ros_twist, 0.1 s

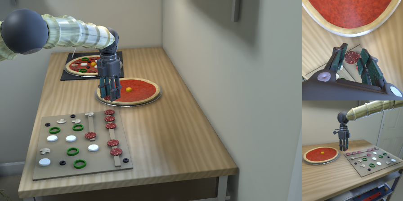R 739 -1 81, 0 -1 -100, 69 -72 0, 41. Camera 685 -1385 715, 14 89 -44, 99 -16 -1

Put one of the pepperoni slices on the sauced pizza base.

twist: {linear: {x: 0.005, y: 0.204, z: -0.004}, angular: {x: -0.02, y: -0.01, z: -0.72}}
gripper: {position: 0.040}
